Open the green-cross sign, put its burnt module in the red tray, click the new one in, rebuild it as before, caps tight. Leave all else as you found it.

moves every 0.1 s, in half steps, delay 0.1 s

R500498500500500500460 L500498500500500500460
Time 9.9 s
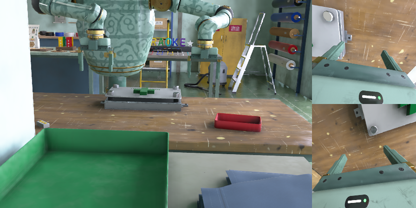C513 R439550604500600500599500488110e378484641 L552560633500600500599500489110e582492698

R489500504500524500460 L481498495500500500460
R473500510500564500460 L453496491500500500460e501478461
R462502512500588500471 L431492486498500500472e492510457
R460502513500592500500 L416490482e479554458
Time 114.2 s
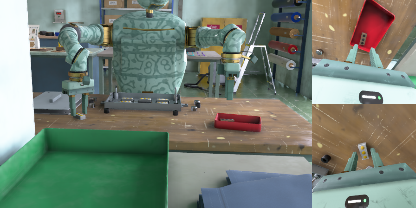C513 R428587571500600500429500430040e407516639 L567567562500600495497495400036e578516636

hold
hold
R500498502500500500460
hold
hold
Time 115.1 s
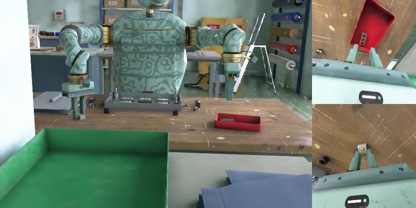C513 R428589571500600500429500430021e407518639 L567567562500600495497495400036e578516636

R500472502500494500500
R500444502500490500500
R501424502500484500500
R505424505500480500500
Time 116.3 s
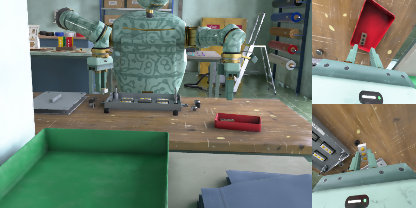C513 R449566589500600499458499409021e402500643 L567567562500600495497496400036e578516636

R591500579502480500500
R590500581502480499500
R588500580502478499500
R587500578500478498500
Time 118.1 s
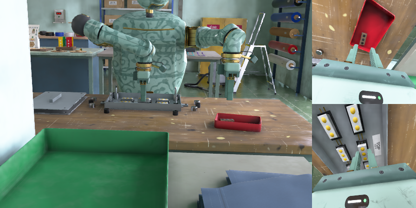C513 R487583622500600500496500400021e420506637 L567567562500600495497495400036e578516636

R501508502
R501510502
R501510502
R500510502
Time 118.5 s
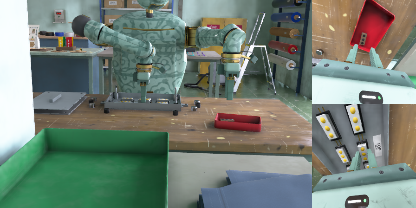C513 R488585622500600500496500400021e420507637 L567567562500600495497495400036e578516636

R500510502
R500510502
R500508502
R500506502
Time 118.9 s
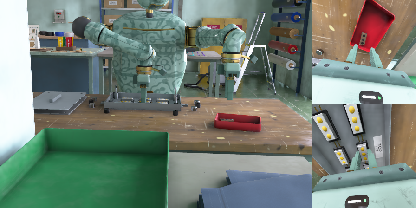C513 R488587622500600499496499400021e421509637 L567567562500600495497495400036e578516636

R500508502
R500512502
R500514502
R500518502
R500520502
R500524502
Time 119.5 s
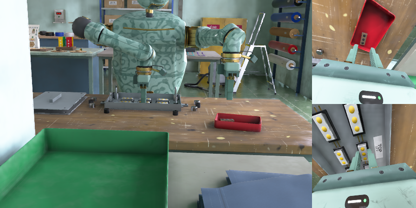C513 R488587622500600499496499400021e421509636 L567567562500600495497495400036e578516636

R500526502
R500500500
hold
hold
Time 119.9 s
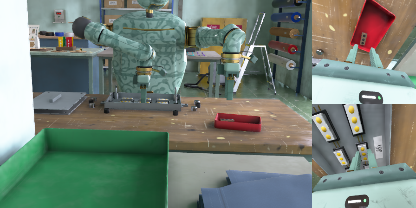C513 R488588622500600499495499400021e421509636 L567567562500600496497496400036e578516636

hold
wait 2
R499496504
hold
L500500502
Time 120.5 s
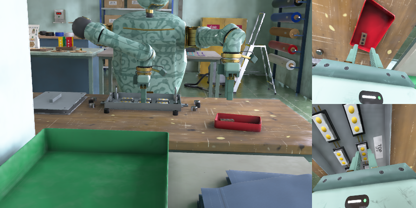C513 R488588622500600499496499400021e421509636 L567567562500600495497495400036e578516636

hold
hold
hold
R500498502500500500500
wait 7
R500498502500500500515
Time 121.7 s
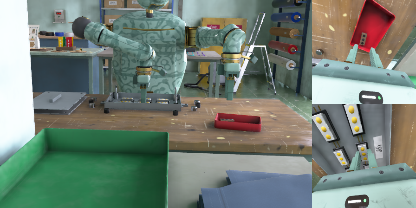C513 R488588622500600499495499400021e421509636 L567567562500600495497495400036e578516636

hold
hold
R500500500
R500494500
R500470502
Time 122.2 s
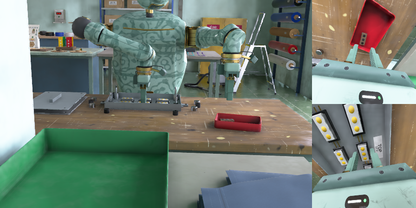C513 R488587622500600499495499400036e421509636 L567567562500600495497495400036e578516636

R500444502502500500503
R500430502502508500500
R498430501500518500500
R489436502500528500500
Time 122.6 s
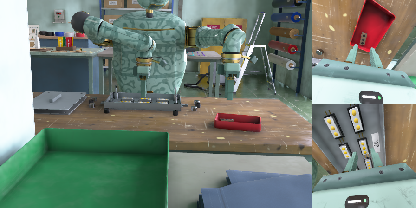C513 R488576622500600500492500400039e420503638 L567567562500600495497495400036e578516636

R477444501500534500500
R452462501500538500500
R430480500500538500500
R409492501500536500500
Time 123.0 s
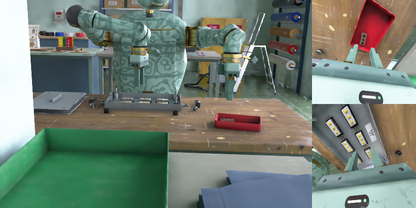C513 R481566623500600500467500405039e414497640 L567567562500600495497495400036e578516636

R397498501500536500500
R391500501501538502500
R389500501501538502500
R391498501501538502500
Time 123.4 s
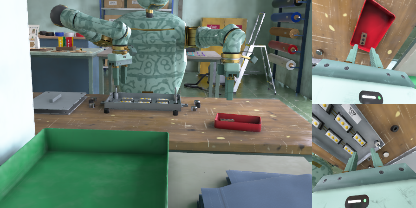C513 R459566622500600500443500418039e395497647 L567567562500600495497495400036e578516636

R389498501500538500500
R389500499500536500500
R391500501500536502500
R391500499501538502500
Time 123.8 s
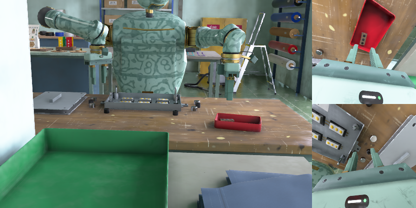C513 R436566622501600500423501436039e377499659 L567567562500600495497495400036e578516636

R391498499500538502500
R389498499500538502500
R389500499500536502500
R394502498501536502500e464516559
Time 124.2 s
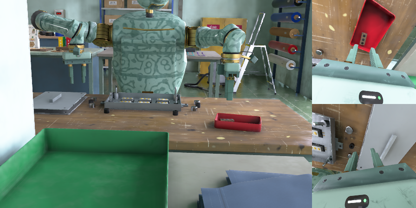C513 R413566623501600500409500459039e365503673 L567567562500600495497495400036e578516636

R402508500501536502500e472514551
R420520500500538502500e479518538
R442536501500538502500e486520524
R467546501500538502500
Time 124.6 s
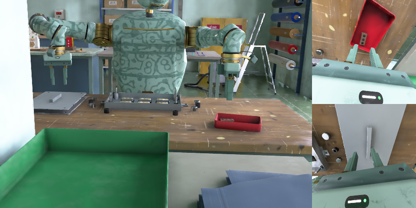C513 R395569623501600500401501485039e358506684 L567567562500600495497495400036e578516636

R484544498500534502500
R494526501500520500500
hold
hold
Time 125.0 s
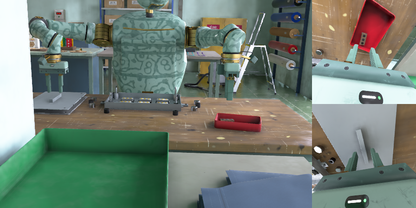C513 R391576622500600500400500504039e357510685 L567567562500600495497495400036e578516636

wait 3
R502500499
hold
hold
R500498502
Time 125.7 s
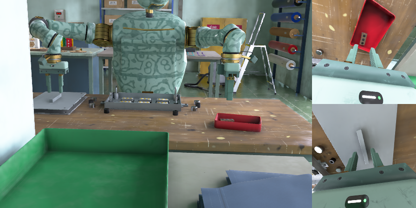C513 R392576622500600500400500504039e357510685 L567567562500600495497495400036e578516636

hold
R500502502
R500516502500500502500
R500528502
R500532502
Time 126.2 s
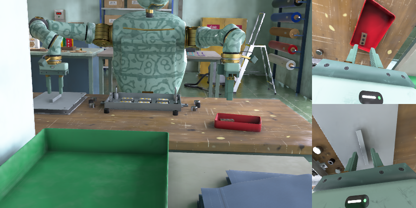C513 R391579622500600500400500504039e357510685 L567567562500600495497495400036e578516636

R500526502
R500514500
hold
hold
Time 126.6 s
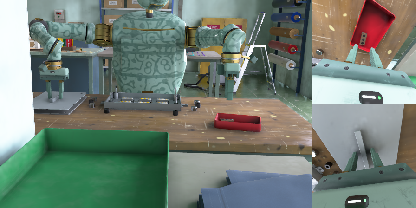C513 R391583622499600500400499504039e357512684 L567567562500600495497495400036e578516636

R500498502500500500461
hold
hold
hold
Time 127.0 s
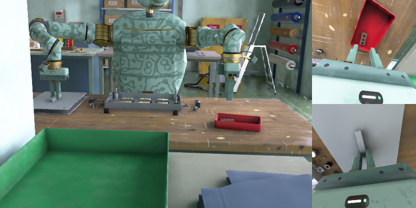C513 R391583622500600500400500504013e357512684 L567567562500600495497495400036e578516636

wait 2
R500474500 L491498531500500500503
R502448500 L479498565
R508428502500494500500 L471496596
R516426504500486500500 L466498609
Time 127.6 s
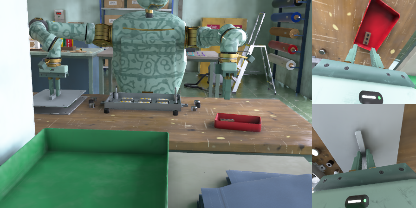C513 R391579622500600500400500504013e357511685 L565567568501600495497495400039e586516639

R534438504500470500500 L463500615
R554454504500454500500 L465500615504500501500
R576474507500446500500e522470468 L465500615506500501500
R596488510500444500500 L465500615
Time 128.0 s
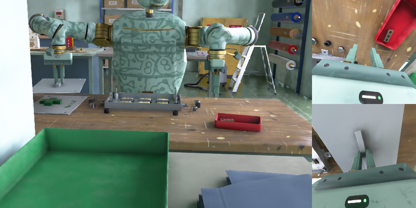C513 R398566623500600500401500484013e359506683 L558567590501600495497495400039e602514650

R606496512500446500500 L463500615
R610498513500446498500 L466504611504500501500
R610498511500444498500 L470516592
R610498511500444498500 L477532571504500501500e513504513
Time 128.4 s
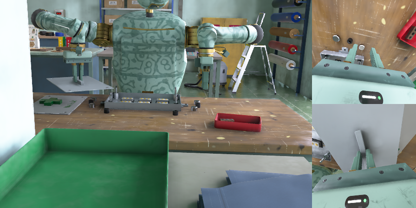C513 R419565625499600500416499446013e366501672 L550567613500600496497496400039e609513657

R610500511500444498500e564478435 L485554546506500501500
R611500509500446498500 L492564527
R611498509500444498500 L495556513
R610498511500444498500 L499536506
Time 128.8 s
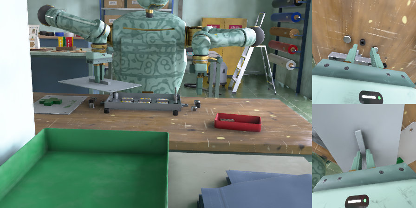C513 R442565627499600500444499417013e379497659 L547577623500600499497499400039e610516658

R610498511500444498500 L500516502502500500500
R610500511500448498500
R611500509499456498500 L500500500
R609500509499468498500
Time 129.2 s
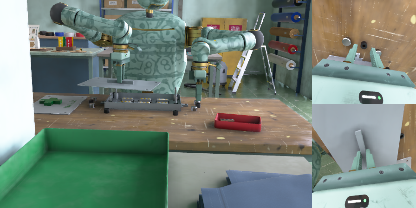C513 R465565629499600500481500402013e397495647 L547582624500600500497500400039e610519658

R597500508500484498500
R579504506
R552514504499500498500
R528524502
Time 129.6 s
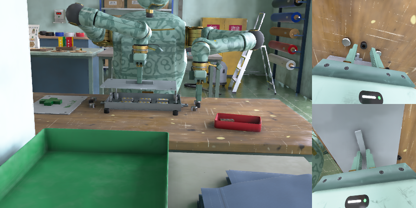C513 R484566630499600501496501400013e415495641 L547583624500600500497500400039e610519658

R510518502
hold
R500498500500500500500
hold
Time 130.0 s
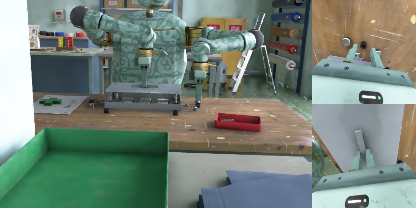C513 R488569631500600500496500400013e418498639 L547582624500600500497500400039e610519658

hold
R500498502
R500502502
R498506501
